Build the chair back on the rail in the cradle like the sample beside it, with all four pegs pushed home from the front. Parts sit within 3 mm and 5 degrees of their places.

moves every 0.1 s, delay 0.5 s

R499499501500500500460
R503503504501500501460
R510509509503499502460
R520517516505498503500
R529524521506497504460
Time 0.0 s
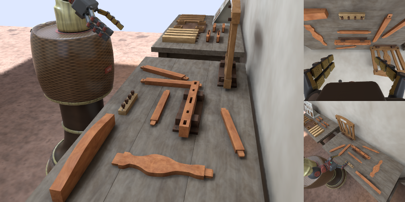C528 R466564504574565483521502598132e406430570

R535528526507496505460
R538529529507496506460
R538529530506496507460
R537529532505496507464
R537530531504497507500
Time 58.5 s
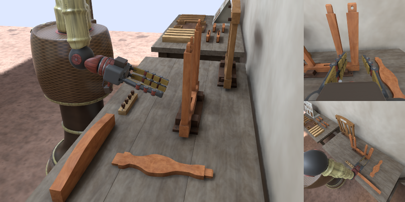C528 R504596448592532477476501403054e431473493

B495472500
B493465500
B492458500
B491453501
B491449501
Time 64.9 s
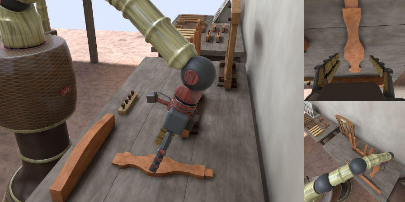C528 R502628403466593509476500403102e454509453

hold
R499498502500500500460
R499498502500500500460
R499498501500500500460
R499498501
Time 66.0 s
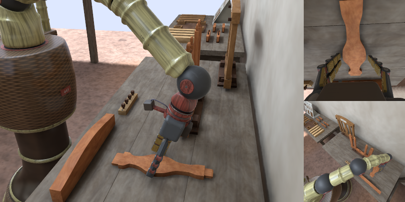C528 R500633403466593509476500403091e454511453

hold
R500493501
R500487502
R500479502
R499476501
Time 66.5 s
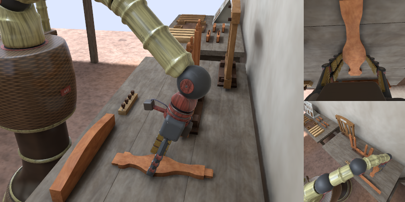C528 R500633404465593509476500403081e454511453

R499479501
R499486501
R499492501
hold
hold
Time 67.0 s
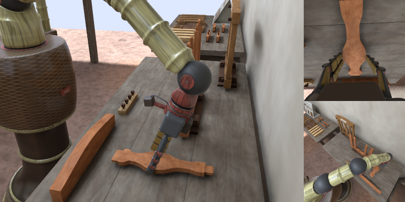C528 R500629404465593508476500403081e454507453

hold
R499487503501502500500
R497476506503505500500
R495463511504507500500
R491456518505508500500
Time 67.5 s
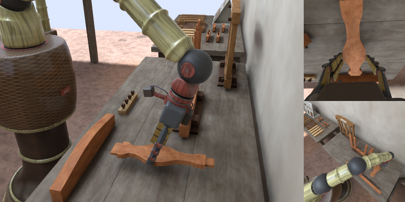C528 R500624404465593509476500403081e453503454

R488453524504508499500
R484455531502507498500
R481460536501506497500
R479464539500505496500
R477469540499504494500
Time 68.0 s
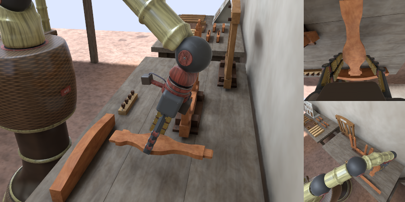C528 R498613407466593515468504405081e451497454

R475473541497504493500
R475477542496504492500
R477480542495505490500
R481482542494506488500
R485483541492506486500
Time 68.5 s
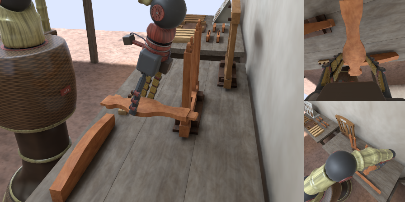C528 R489592424475595520458508410081e440468462

R492485539491507485500
R499486537491508483500
R509487535490508481500
R517487532489507480500
R524489529489505480500
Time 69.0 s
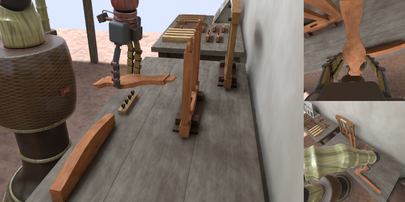C528 R477582445496599511451508413081e421441481

R530491526490504480500
R534493524490502481500
R538494522489501481500
R542497522488499481500
R544500521488496481500
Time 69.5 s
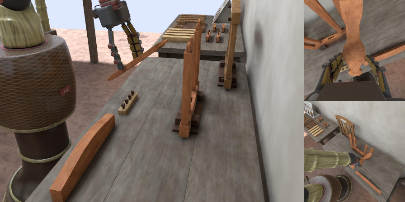C528 R481575464530595489442509419081e404428501

R545505518488494482500
R544510515488492483500
R543515512488489484500
R539519509488488485500
R532521506489488488500
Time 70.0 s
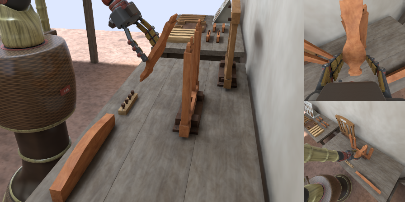C528 R500574476560575470444513418081e408429509

R525520503491489491500
R517516501493491494500
R511512499495493496500
R507508499497495498500
R504506499498497498500
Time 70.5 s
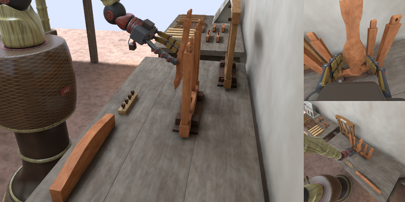C528 R523582484583547469461508408081e432447510

R502504499499498499500
R501502499499499499500
R500500499
hold
hold
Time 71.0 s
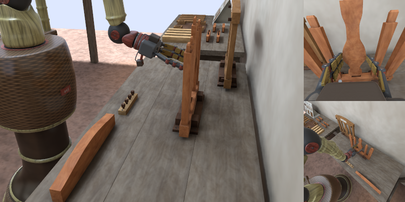C528 R530589484590537476474501403081e444461506

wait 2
R499498498
Re512499494
Re512499495
Re510500496
Re509500496
Re509500496
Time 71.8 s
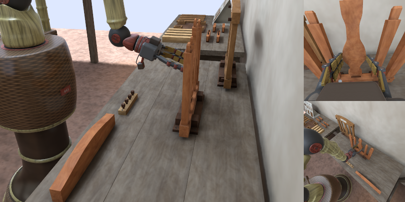C528 R531590484591535477475500403081e446463505

Re509500496
Re509500496
R498499499
R498501499
R498503499
R497504499
R497504499
R498504500
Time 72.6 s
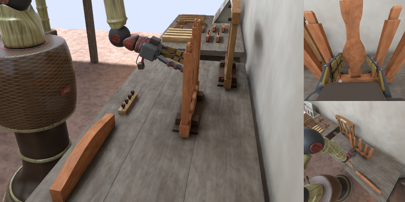C528 R531590484591535477475500403081e447463504

R498504500500500501500
R498504500
R498504499
R499504499
R499504499
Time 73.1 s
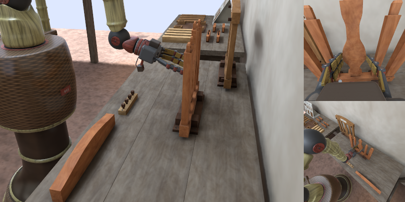C528 R531593483591535477475500403081e448465504

R499503500
R498503500
R499503500
R499504499
R499504499
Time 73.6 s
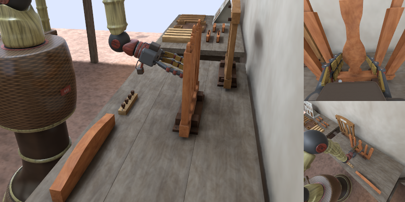C528 R530596483590536477475500403081e449468503

R499502500
R499498500
hold
hold
R498498500
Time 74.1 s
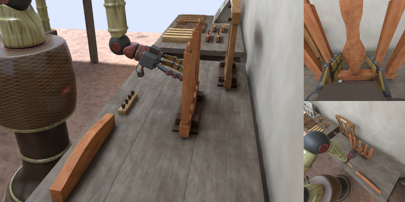C528 R531599483590536477475500403081e451471503

hold
hold
R498498499500500500515
hold
hold
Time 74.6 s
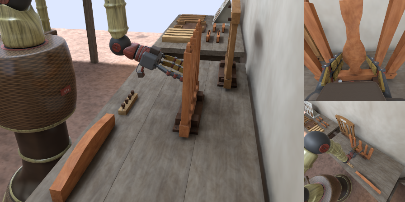C528 R531599483590536477475500403081e451471503

hold
hold
R499498500
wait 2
R498498500
R494496501
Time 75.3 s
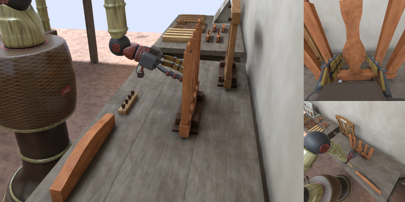C528 R530599483590536477475500403088e451471503

R489494502
R483493503499499501500
R478492502497497503460
R475494497494494507500
R473496491491491512500
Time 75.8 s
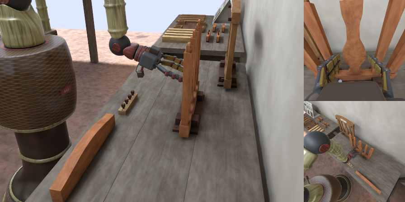C528 R530599483590536477475500403096e451471503

R470500483488488516500
R466503477486486519500
R462506473486485520500
R459507471486485520500
R457507470486485519500
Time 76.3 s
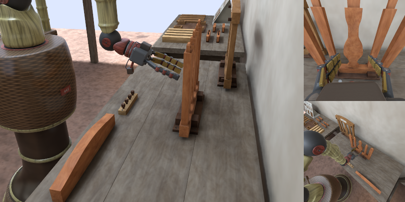C528 R518596483588543481484489402093e444463500

R456508469487485519500
R456509468487486519500
R456509466487487519500
R457508465488487519500
R459507463488486520500
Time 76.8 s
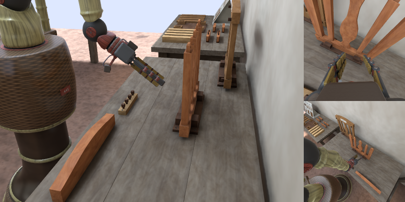C528 R501600471575566489516466407056e431453490

R460507462488486520500
R460506461488487520500
R462504460488487520500
R465503461489487521500
R468502462489487522500
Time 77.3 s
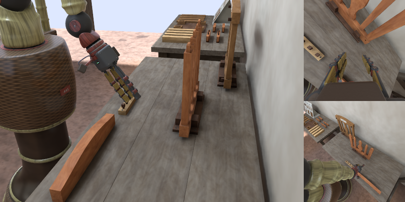C528 R478605453552585488553458426056e419446481

R472501464490487523500
R477500471491488521500
R483499477492490519500
R490499485494492515500
R495499493496494511500
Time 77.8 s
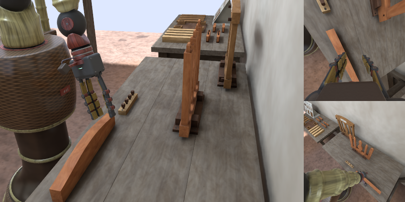C528 R458609432523595479583470452056e413446475

R498499498498496507500
R499498500499498504500
R500499500499499502500
R500499501
hold
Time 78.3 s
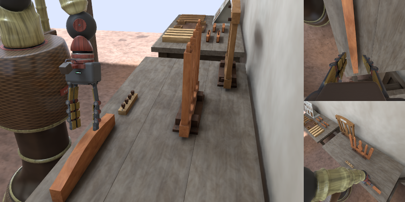C528 R448610418496595469596495473056e415451475

hold
hold
R500498501500500501500
R500499501
R500502501
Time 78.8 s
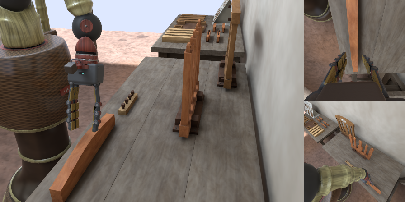C528 R448610418492594467597500476056e417452475

R500506502499500500500
R500511502
R500516502
R500518501
R499519501
R499517501
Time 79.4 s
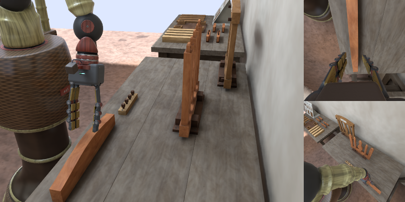C528 R448610418491594467597501476056e418453475

R499514501
R500509501
R499505501
hold
hold
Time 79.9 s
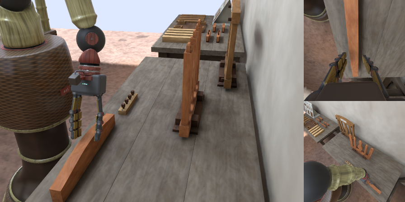C528 R448619418490594466597501476056e421460472

R499498501500500500460
R499499501500500500460
R499499501499500500460
hold
hold
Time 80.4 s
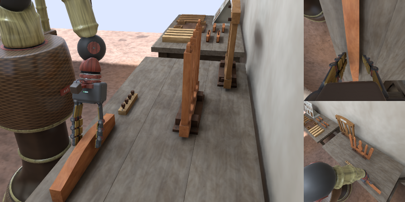C528 R448625418491594466597501476056e422464471

R500498501500500499460
R500498501500500499460
R499498501500500500460
hold
hold
hold
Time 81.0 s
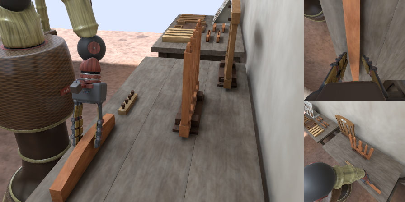C528 R448625419491593466597501477044e422464471

hold
hold
R500494500
R500489500
R500482501
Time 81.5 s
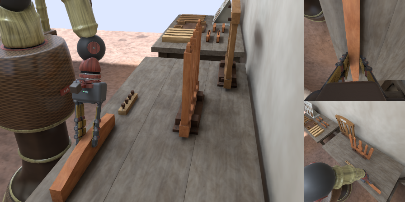C528 R448625419491594466597501477032e422464471

R499478502
R500480501
R499487501
R499493501
hold
